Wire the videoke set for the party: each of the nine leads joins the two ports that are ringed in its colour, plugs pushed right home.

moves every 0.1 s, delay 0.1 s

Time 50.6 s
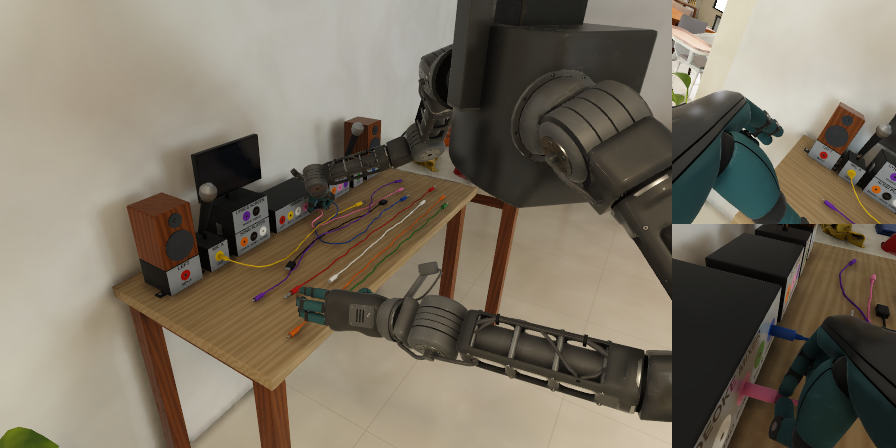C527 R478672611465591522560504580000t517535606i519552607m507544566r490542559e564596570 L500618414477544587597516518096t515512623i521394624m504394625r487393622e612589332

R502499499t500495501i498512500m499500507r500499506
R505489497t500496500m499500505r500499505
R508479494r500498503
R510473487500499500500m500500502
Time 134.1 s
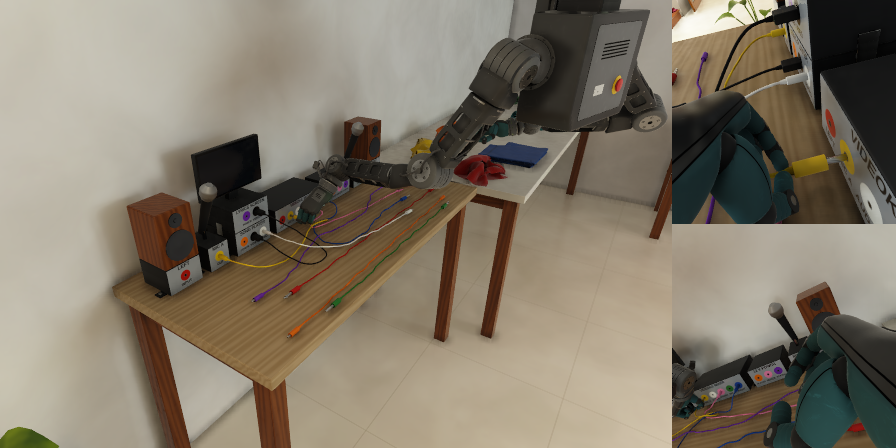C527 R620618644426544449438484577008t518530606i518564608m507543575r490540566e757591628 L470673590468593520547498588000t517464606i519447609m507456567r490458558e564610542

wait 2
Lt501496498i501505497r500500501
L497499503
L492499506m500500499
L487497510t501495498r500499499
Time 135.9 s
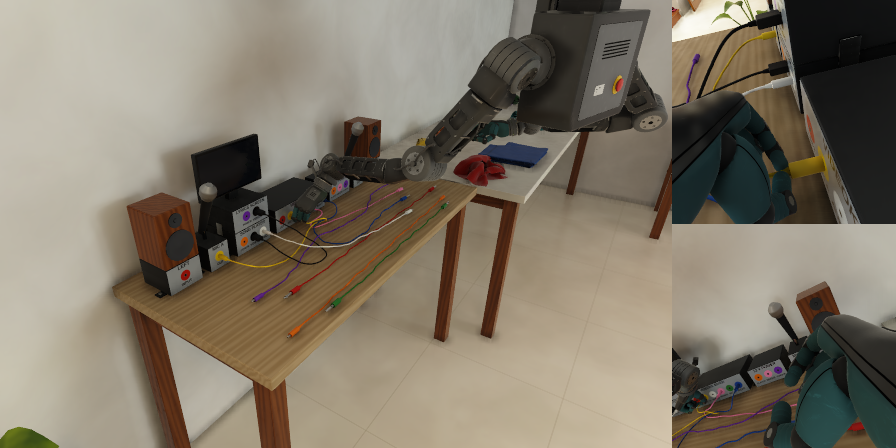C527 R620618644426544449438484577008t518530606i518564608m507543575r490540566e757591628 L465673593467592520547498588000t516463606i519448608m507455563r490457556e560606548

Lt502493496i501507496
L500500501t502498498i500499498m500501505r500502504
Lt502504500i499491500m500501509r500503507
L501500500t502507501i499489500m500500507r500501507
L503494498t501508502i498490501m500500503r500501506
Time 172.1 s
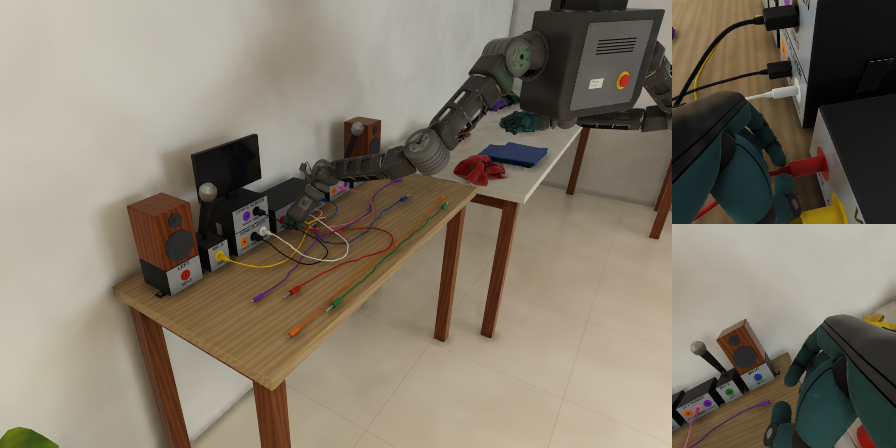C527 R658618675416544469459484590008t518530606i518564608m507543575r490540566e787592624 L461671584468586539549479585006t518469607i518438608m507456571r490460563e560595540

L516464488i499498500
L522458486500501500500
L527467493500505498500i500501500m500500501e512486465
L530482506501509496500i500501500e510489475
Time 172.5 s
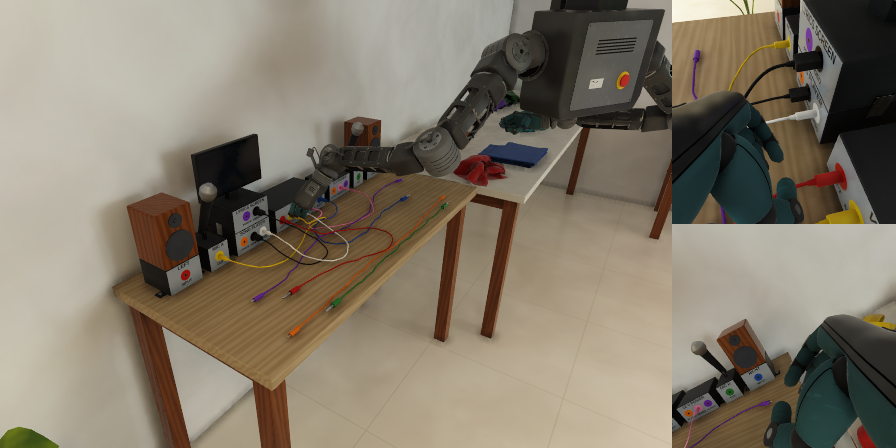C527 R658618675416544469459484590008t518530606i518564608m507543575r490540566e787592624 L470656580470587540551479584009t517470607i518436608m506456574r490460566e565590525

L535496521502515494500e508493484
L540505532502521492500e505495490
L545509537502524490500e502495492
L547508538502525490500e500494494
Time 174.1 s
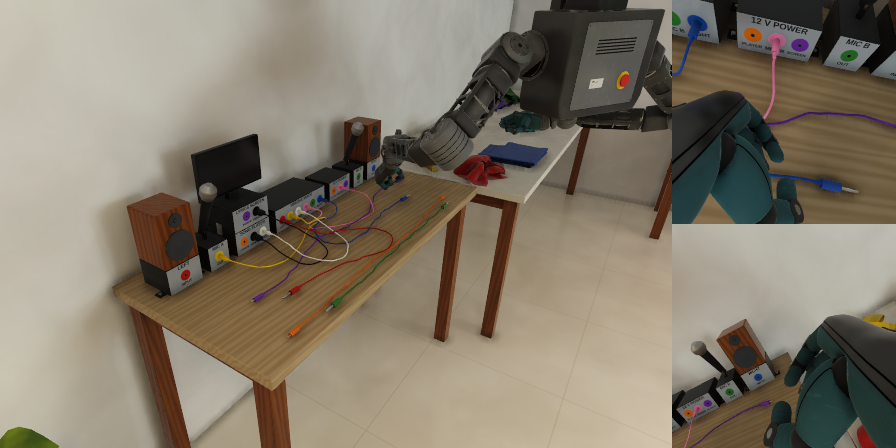C527 R658618675416544469459484590008t518530606i518564608m507543575r490540566e787592624 L558652634558568545581454464009t517470607i518436608m506457574r490460566e567583517

L555479523516520501500e493496503
L554477521516519501500e493498505
L554474520517518501500
L553471518519517502500
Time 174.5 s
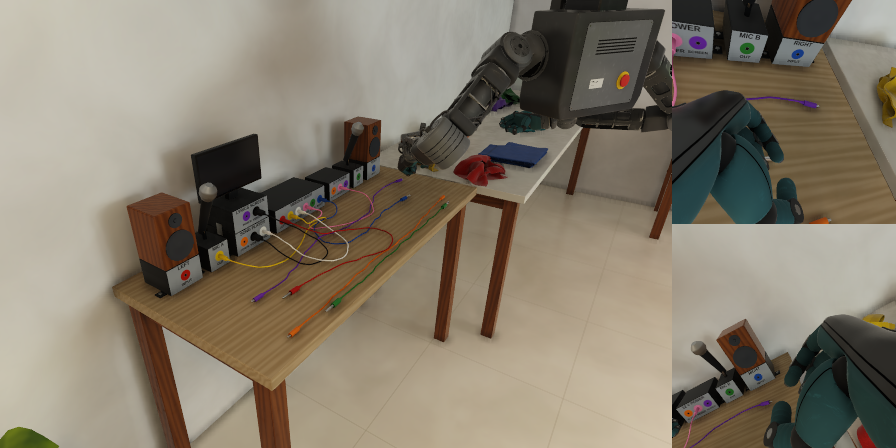C527 R658618675416544469459484590008t518530606i518564608m507543575r490540566e787592624 L581642643569559542567469433009t517470607i518436608m506457574r490460566e565583519

L552468517521516503500
L551466515522514503500
L548465513522512503500
L544467511522511504500
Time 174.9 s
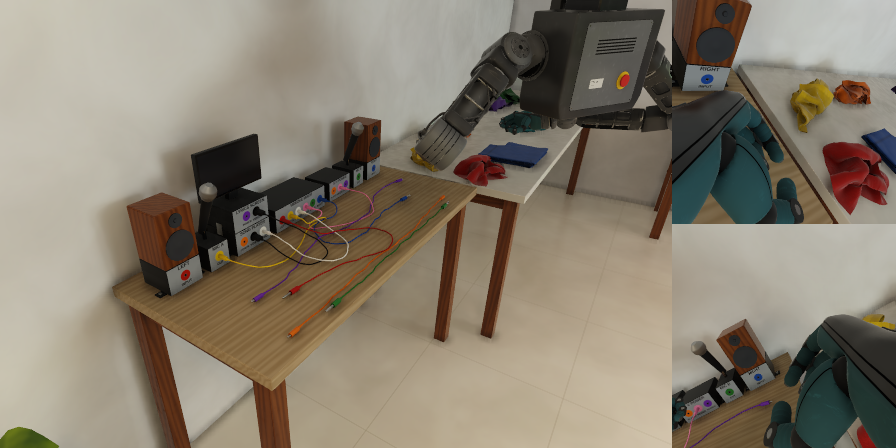C527 R658618675416544469459484590008t518530606i518564608m507543575r490540566e787592624 L603627650575550544552497415009t517470607i518436608m506457574r490460566e564585521

L534473508518508503500
L522482506512505502500
L511491503506503501500
L504497501
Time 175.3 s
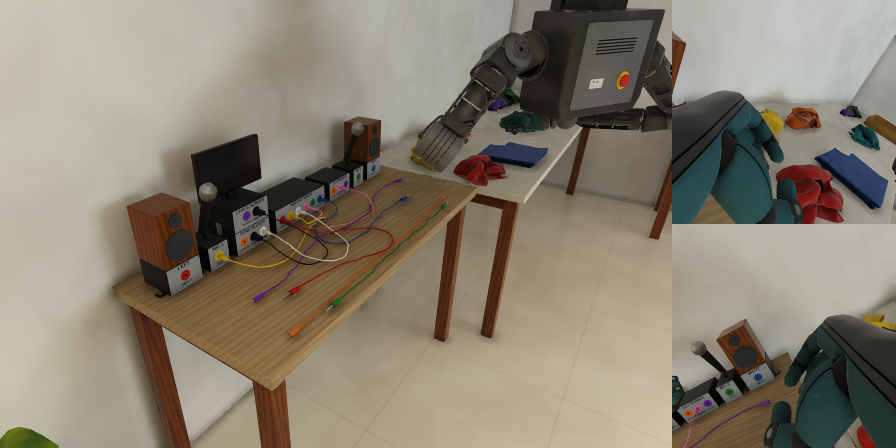C527 R658618675416544469459484590008t518530606i518564608m507543575r490540566e787592624 L614618653577544546544516412009t517470607i518436608m506457574r490460566e563587524

hold
hold
hold
R500496500e500496500 L499496500e498495500
R500489500e500489500 L499489500e499488500
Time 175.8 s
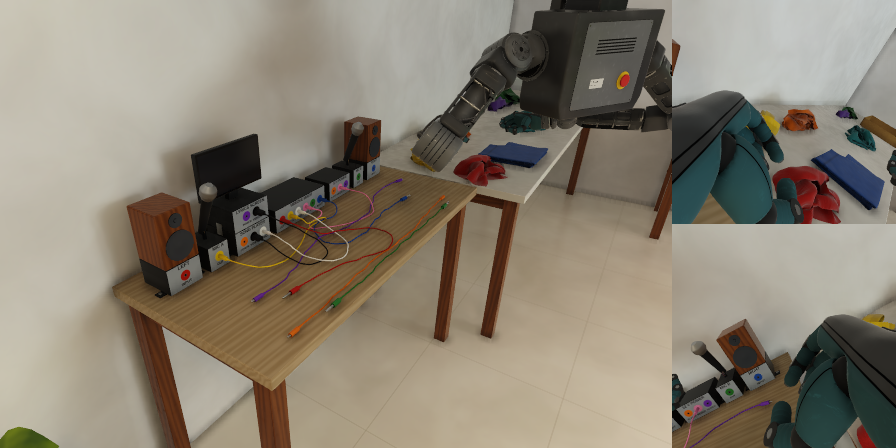C527 R658618675416544469459484590008t518530606i518564608m507543575r490540566e787591624 L614618653577544546544516412009t517470607i518436608m506457574r490460566e562586524

R500482500e500482500 L500482500e500481500
R500477500e499479499 L500477500e500479500
R500474500e499480497 L500474500e501479499
R500475500e499480498 L500475500e501480499
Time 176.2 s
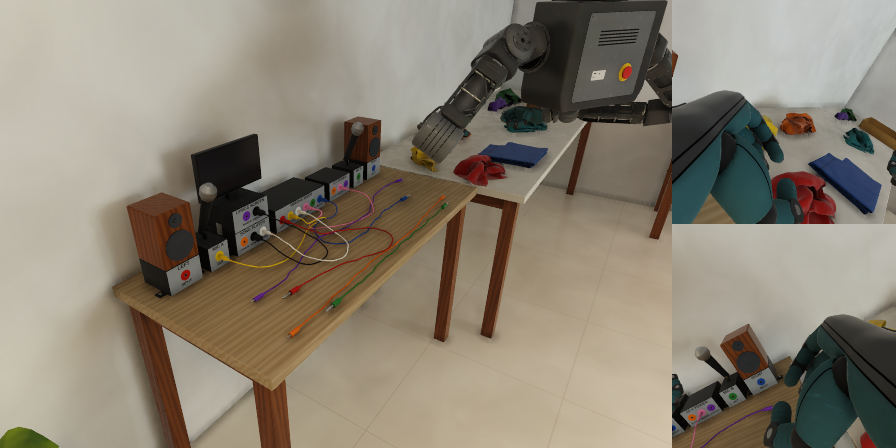C527 R658610675416544469459484590008t518530606i518564608m507543575r490540566e787583623 L614610653577544546544516412009t517470607i518436608m506457574r490460566e563578524

R500478500e500480499 L501478500e501480500
R500480500e500479500 L500480500e500479500
R500479500e500479500 L500479500e500479500
R499480500e500479501 L500480500e500479500
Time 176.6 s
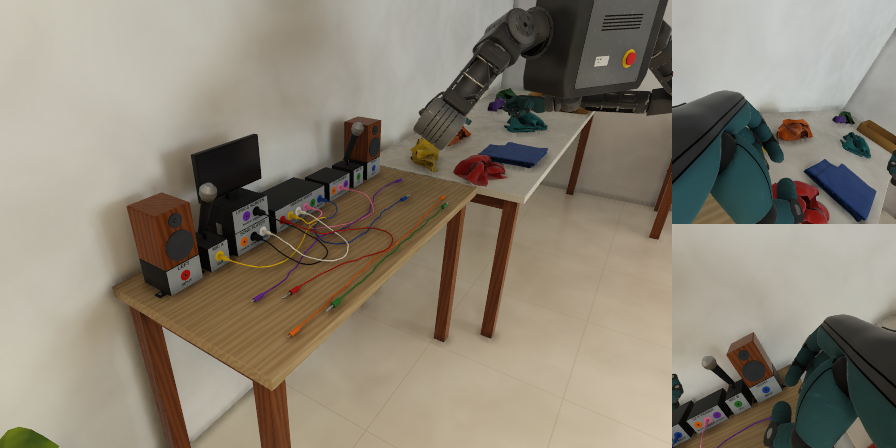C527 R658600675416544469459484590008t518530606i518564608m507543575r490540566e787574623 L614600653577544546544516412009t517470607i518436608m506457574r490460566e563569524

R500480500e500479501 L500480500e500479500
R500480500e500479501 L500480500e499479500
R500481500e500479501 L500481500e499479500
R500485500e501478503 L500485500e499479502
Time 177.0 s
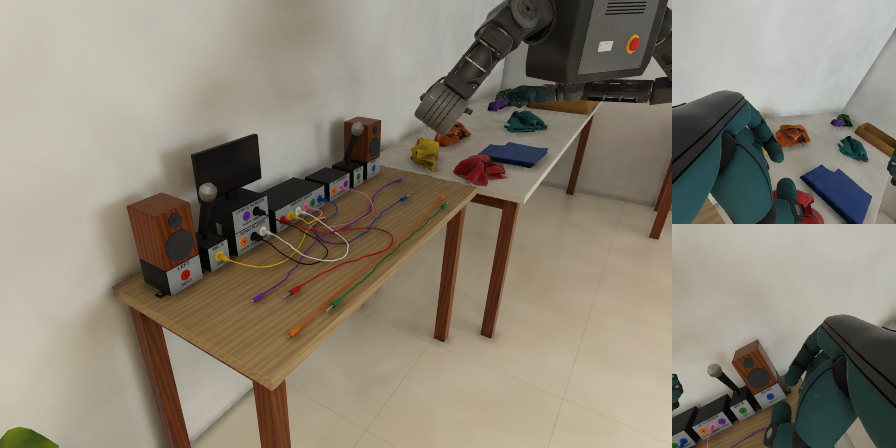C527 R658591675416544469459484590008t518530606i518564608m507543575r490540566e787566623 L614591653577544546544516412009t517470607i518436608m506457574r490460566e563560524

R500492500e501485503 L500492500e499486501
hold
hold
hold
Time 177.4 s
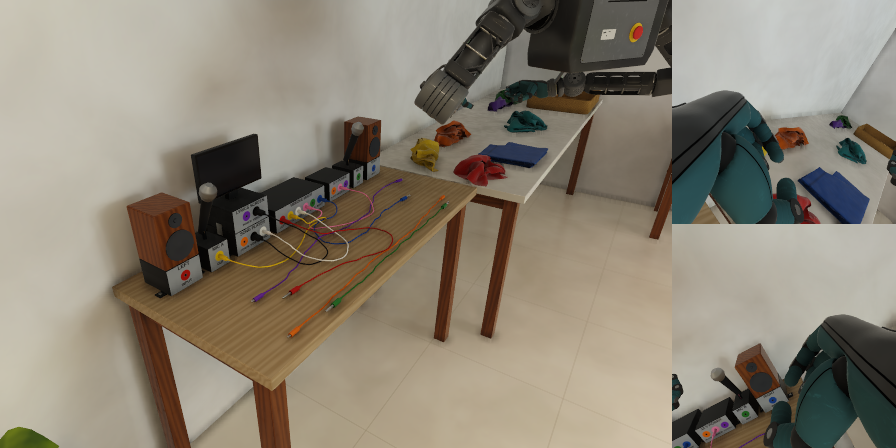C527 R658588675416544469459484590008t518530606i518564608m507543575r490540566e787562624 L614588653577544546544516412009t517470607i518436608m506457574r490460566e562556525

hold
hold
B499502498
B496507493
B492513487
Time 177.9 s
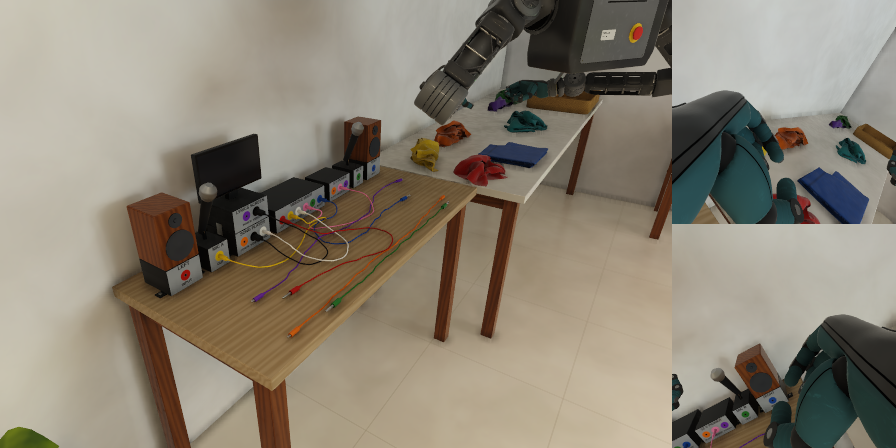C527 R658588674416544470460484590008t518530606i518564608m507543575r490540566e787562622 L614588653577544546543516411009t517470607i518436608m506457574r490460566e561556524

B488520480
B485526473
B480532466
B475537460
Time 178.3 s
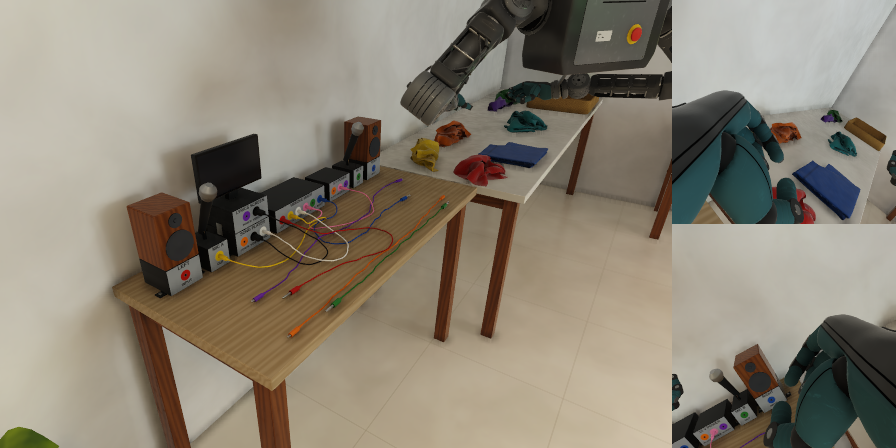C527 R658588665414544476467484593008t518530606i518564608m507543575r490540566e782562603 L612588647581544540536516408009t517470607i518436608m506457574r490460566e550556523

R500500498 B471542455
B467545451
B462548448
B457549444
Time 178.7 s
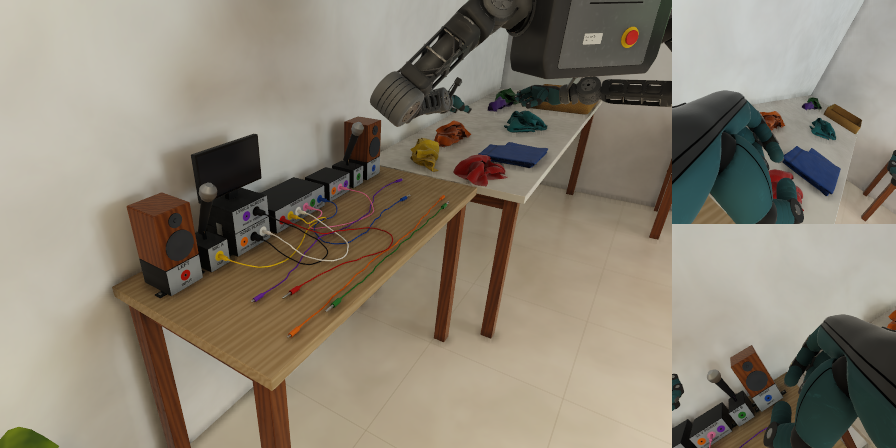C527 R658588645411544489480484597008t518530606i518564608m507543575r490540566e772562567 L610588635585544528523516404009t517470607i518436608m506457574r490460566e530556521

B453550441
B450550440
B446548439
B444546439
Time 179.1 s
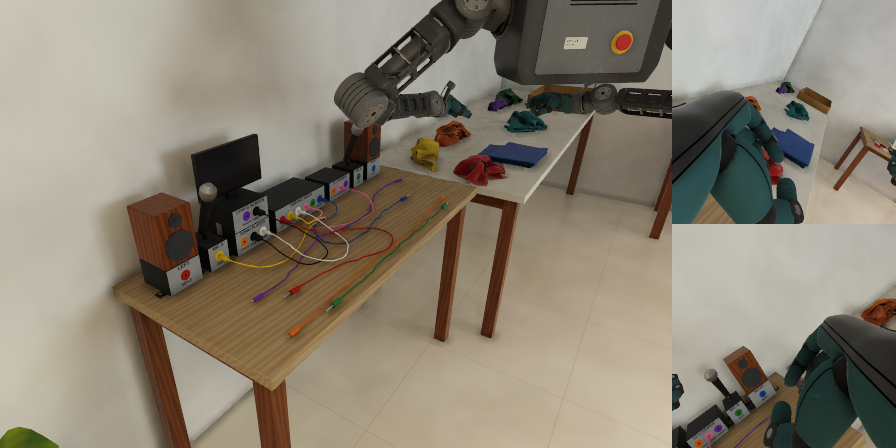C527 R656588618410544505498484599008t518530606i518564608m507543575r490540566e755562520 L607588616589544512505516401009t517470607i518436608m506457574r490460566e509556518

B443543439
B443538441
B444534443
B446530446
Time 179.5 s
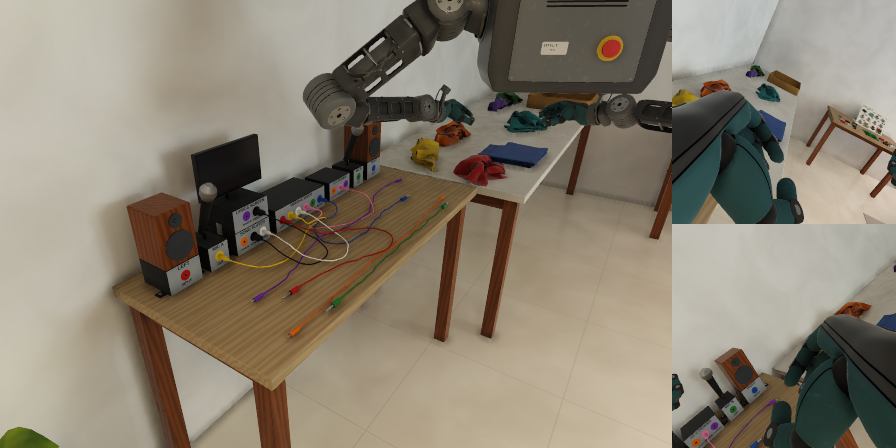C527 R655588588413544521515484598008t518530606i518564608m507543575r490540566e734562475 L606588595590544496488515402009t517470607i518436608m506457574r490460566e492556516

B449525450
B453521455
B458517460
B464514465
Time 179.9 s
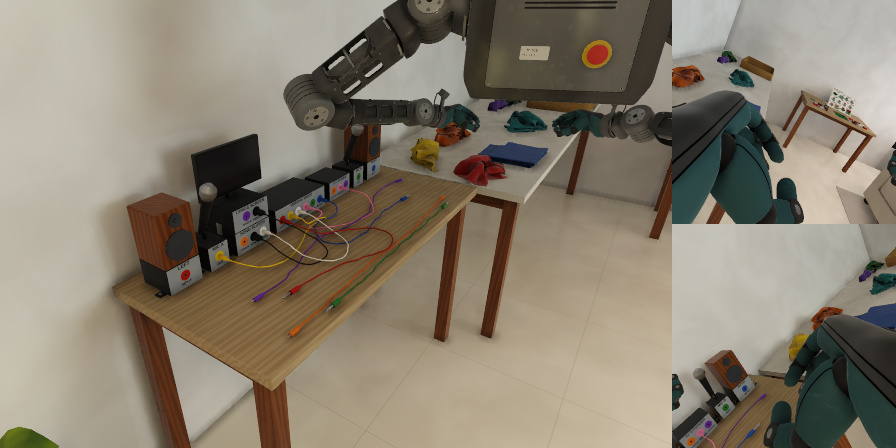C527 R653588564416544533529484595008t518530606i518564608m507543575r490540566e716562440 L605588577588544484474516405009t517470607i518436608m506457574r490460566e482556514

B470510471
B477507478
B484505485
B491502491
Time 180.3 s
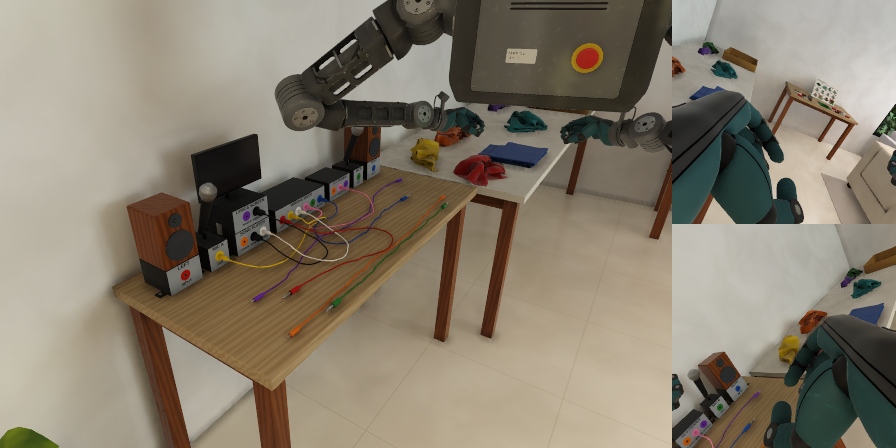C527 R651588551419544538535484592008t518530606i518564608m507543575r490540566e706562423 L605588567587544477468516407009t517470607i518436608m506457574r490460566e477556514

hold
hold
hold
hold
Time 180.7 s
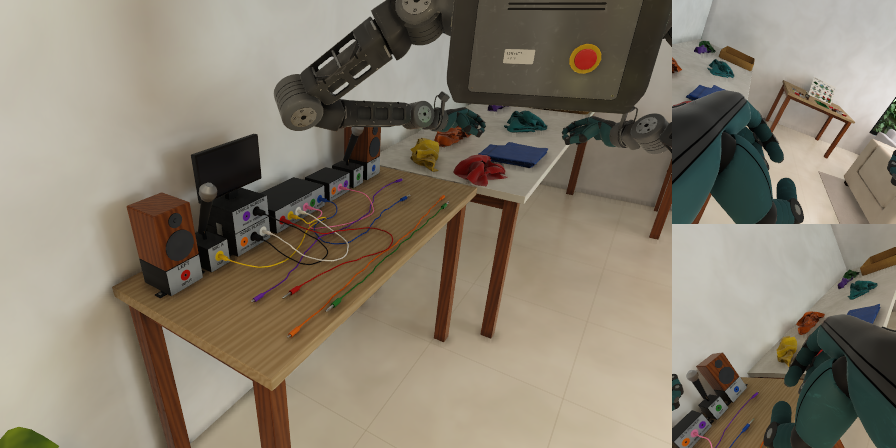C527 R652588550419544539536484592008t518530606i518564608m507543575r490540566e705562422 L606588567587544477467516407009t517470607i518436608m506457574r490460566e477556514

hold
L492508500502501505500
L482518501504503510500
L472530501506506517500
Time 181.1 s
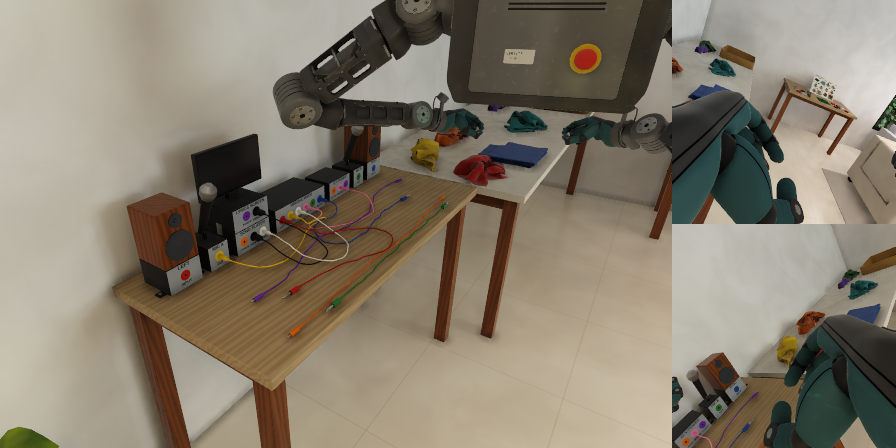C527 R652588550419544539536484592008t518530606i518564608m507543575r490540566e706562422 L602592567583551477464516408009t517470607i518436608m506457574r490460566e475553515

L465538500507507521500
L460542499508507524500
L457543497509508525500
L456542495507511523500
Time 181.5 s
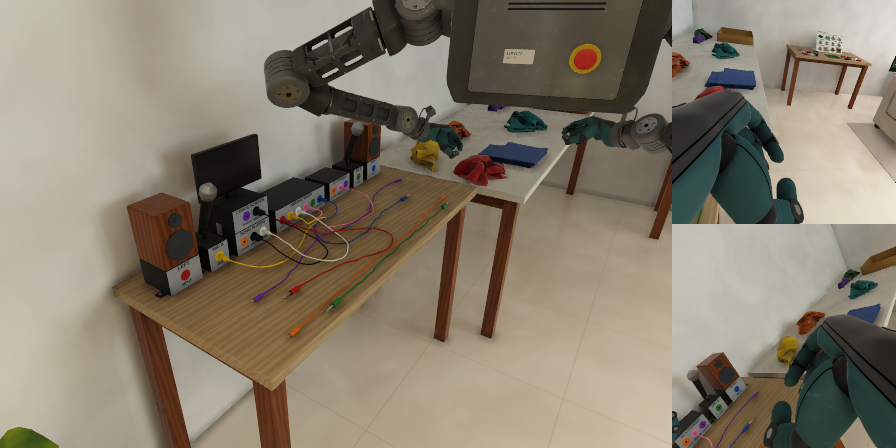C527 R652588550419544539536484592008t518530606i518564608m507543575r490540566e706562422 L585610566558578476450511414009t517470607i518436608m506457574r490460566e470542519

L455541492505514520500
L453538491503515519500
L453537488503515518500
L452536486502516518500
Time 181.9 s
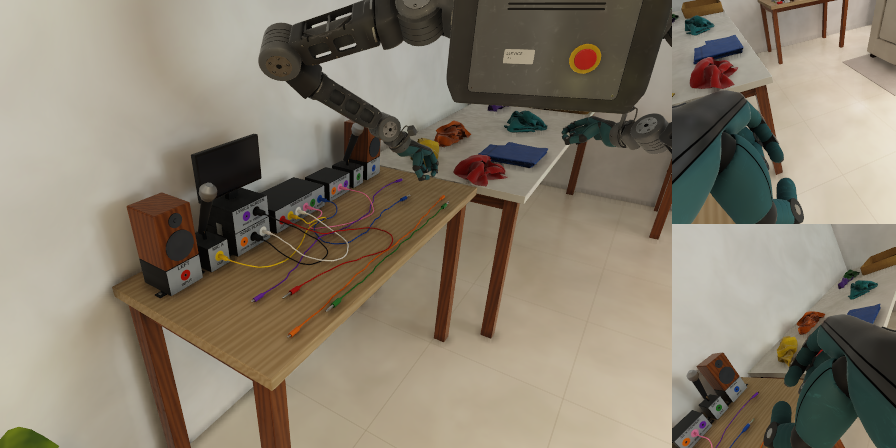C527 R652588550419544539536484592008t518530606i518564608m507543575r490540566e705562422 L564628561528592472432499427009t517470607i518436608m506457574r490460566e468528532

L451534484501517517500
L450530483500517514500
L450527480498518512500
L449525478498519512500
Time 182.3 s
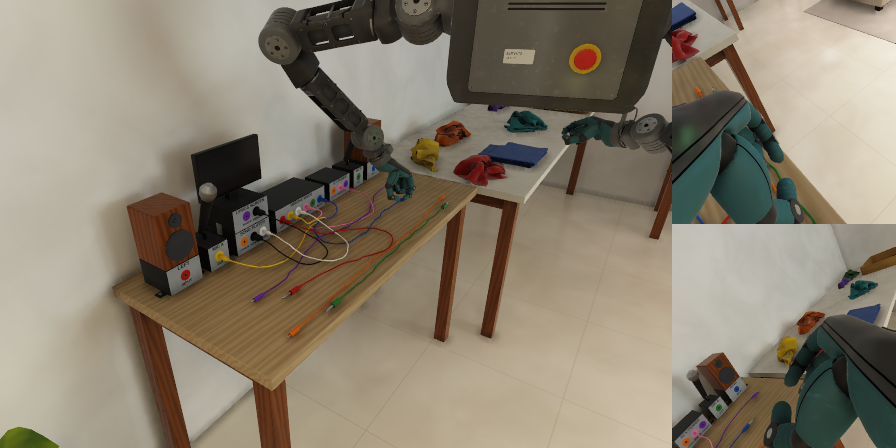C527 R652588550419544539536484592008t518530606i518564608m507543575r490540566e705562422 L542642553501595468417482446009t517470607i518436608m506457574r490460566e469521537

L448524478497520511500
L447523476496520509500
L446520474495521507500
L445518472494521505500
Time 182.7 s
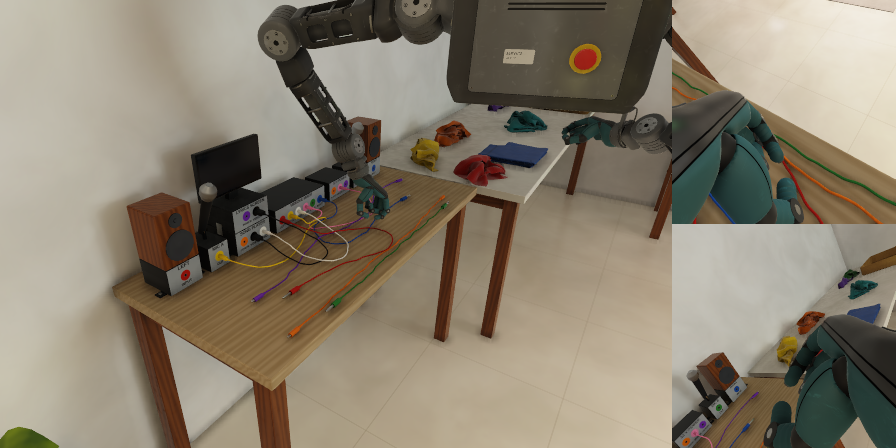C527 R652588550419544539536484592008t518530606i518564608m507543575r490540566e705562422 L518651542478591466409468474009t517470607i518436608m506457574r490460566e468521537

L445516471493521504500
L446514470493522502500
L446512469492522501500
L446510467491521498500
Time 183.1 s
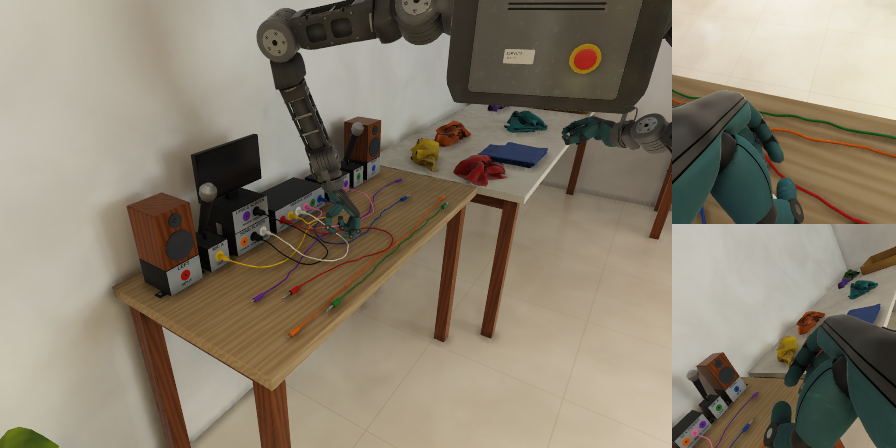C527 R652588550419544539536484592008t518530606i518564608m507543575r490540566e705562422 L494657529464587465407464506009t517470607i518436608m506457574r490460566e468522535

L445509466491521495500
L446509465491521493500
L447510464490521491500
L448511462490520488500
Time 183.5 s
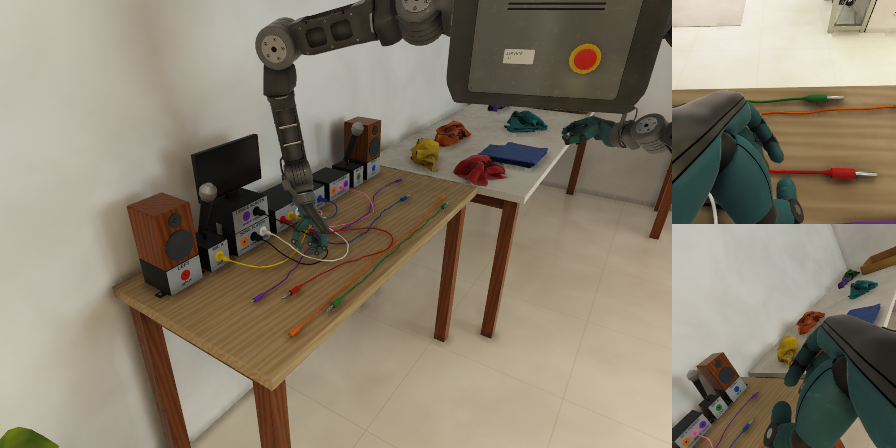C527 R652588550419544539536484592008t518530606i518564608m507543575r490540566e705562422 L471661513463586465411477539009t517470607i518436608m506457574r490460566e468528530

L450512463491518485500
L460518469493514487500
L472524478495510491500
L486527489497506495500
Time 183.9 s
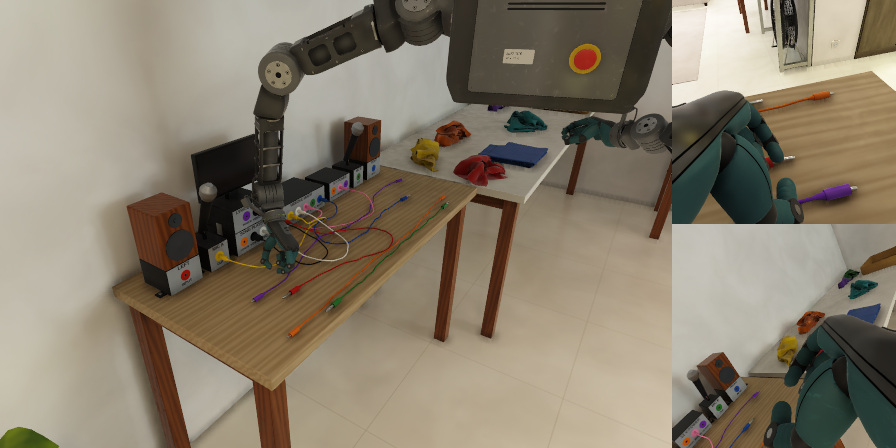C527 R652588550419544539536484592008t518530606i518564608m507543575r490540566e705562422 L455669500472588462418499557009t517470607i518436608m506457574r490460566e471543520

L495525497
L499516501
L500506501
hold
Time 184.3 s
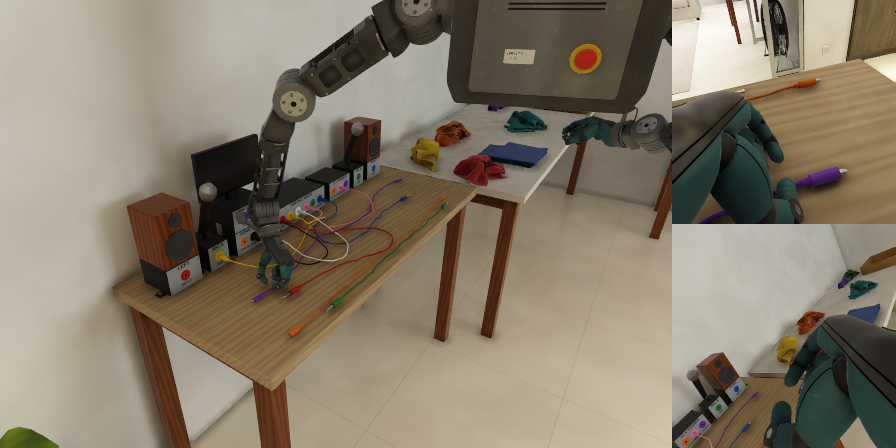C527 R652588550419544539536484592008t518530606i518564608m507543575r490540566e705562422 L454676499473588462419501559009t517470607i518436608m506457574r490460566e476553518

hold
hold
hold
L494508496500501500500t500495500i501505500
L489515491500502500500
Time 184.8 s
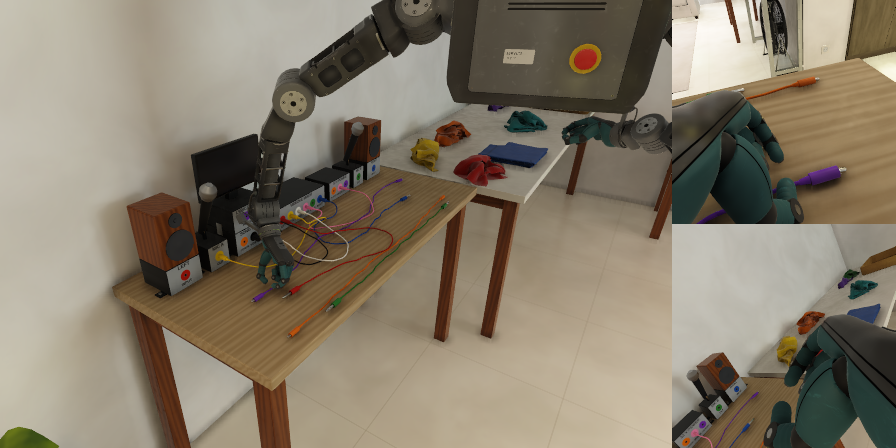C527 R652588550419544539536484592008t518530606i518564608m507543575r490540566e705562422 L453676499472588462420500560009t517470607i518436608m506457574r490460566e477554518

L492517491500502500500i500505500
L496513496501502501500i500505500
L499507500t500499500i500505500
L500504500t500502500i501505500
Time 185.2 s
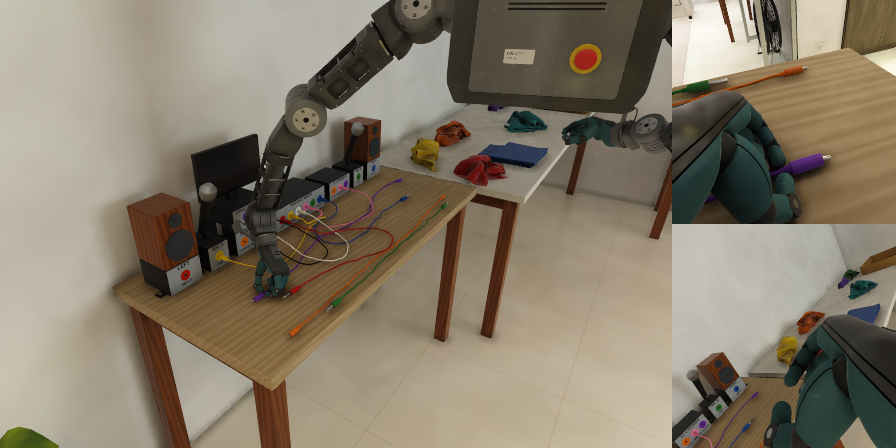C527 R652588550419544539536484592008t518530606i518564608m507543575r490540566e705562422 L450682496471588463421500562000t518465606i518442608m506457574r490460566e482561516

Lt500505500i501504500
L500503500500500500500i501504501
Lt499500501i499499501
Lt500497500i500500499m500500498r500500498
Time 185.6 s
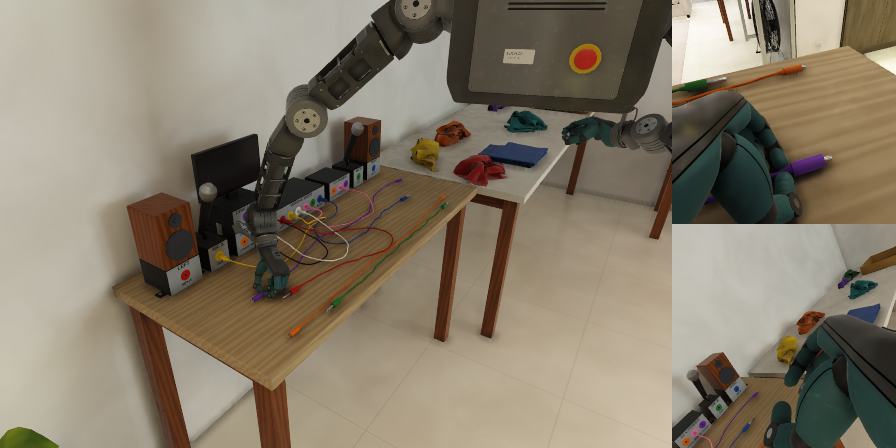C527 R652588550419544539536484592008t518530606i518564608m507543575r490540566e705562422 L450682496471588463421500562000t518467605i520448607m506456574r490460566e482562516

Lt500495500i500501499m500500497r500500497
Lt500497500
Lt500497500i500503500m500500497r500500497
Lm500500497r500500497
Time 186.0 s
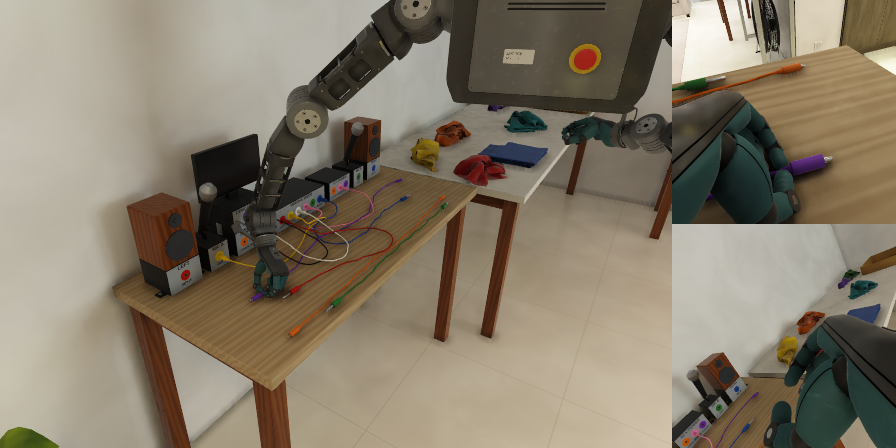C527 R652588550419544539536484592008t518530606i518564608m507543575r490540566e705562422 L450682496471588463421500562000t518464605i519446606m506456572r490460563e482562517

L502501499
L502498500t500497499i500503499m500500497r500500497
L501495500
L500489500m500500497r500499497
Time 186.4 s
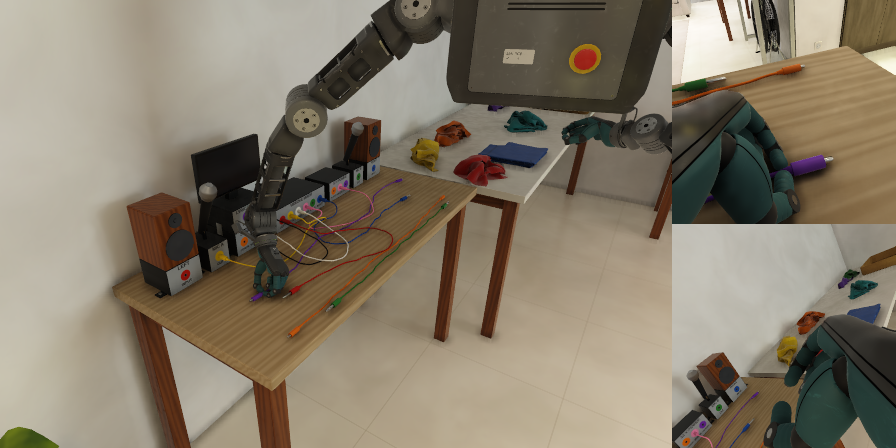C527 R652588550419544539536484592008t518530606i518564608m507543575r490540566e705562422 L450681496471588463421500562000t518464605i519447607m506456568r490460560e481560516

L499485500t500498500i500502500m500500497
L500483500m500500499r500498500
L501484500m500500501r500499502
L500490500r500500502
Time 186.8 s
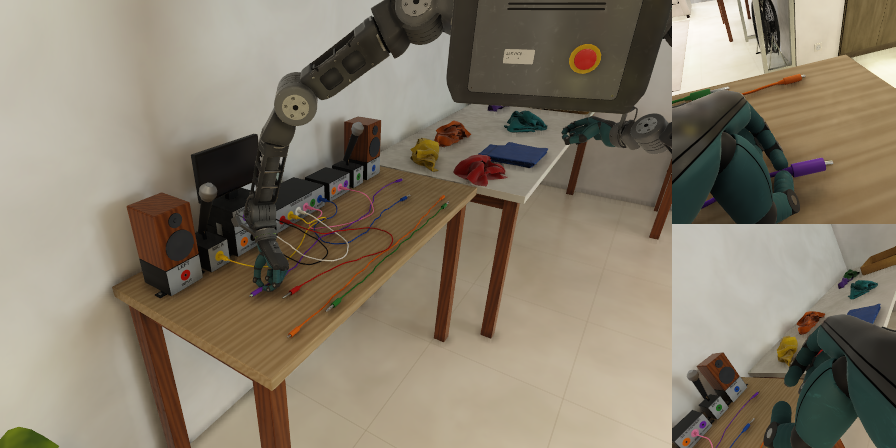C527 R652588550419544539536484592008t518530606i518564608m507543575r490540566e705562422 L450675496471588463421499562000t518464606i519447608m506456565r490458558e474551517

hold
hold
hold
L500489501
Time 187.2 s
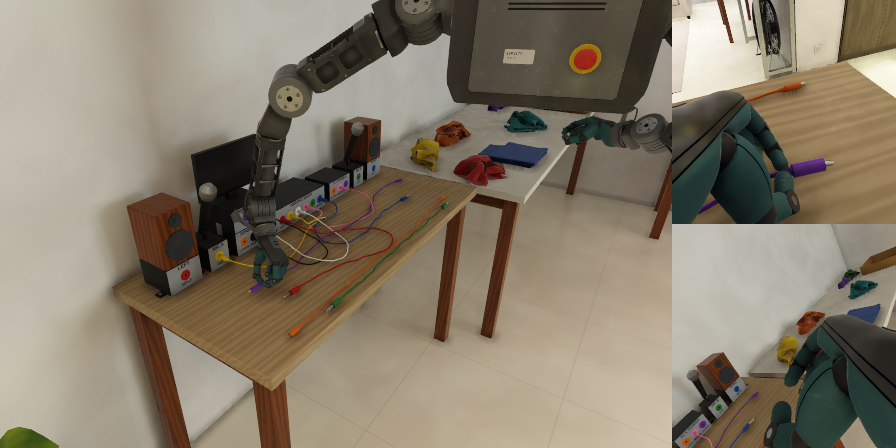C527 R652588550419544539536484592008t518530606i518564608m507543575r490540566e705562422 L450674496471588463421500562000t518464606i519447608m506456567r490458560e474550517

L500479503500501500500t500497499i500503499m500500501
L498477508501507501500
L501481513502513500500
L503483520503519500500i501503498
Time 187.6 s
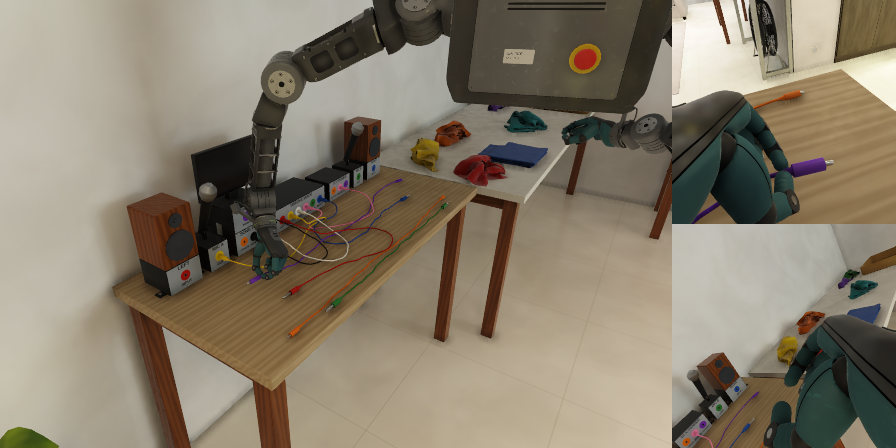C527 R652588550419544539536484592008t518530606i518564608m507543575r490540566e705562422 L450666498468588466426498567000t517464606i519447608m506456567r490459560e469538522

L502483527503524501500
L501484530504527502500
L502484530504528502500
L502484529504528501500
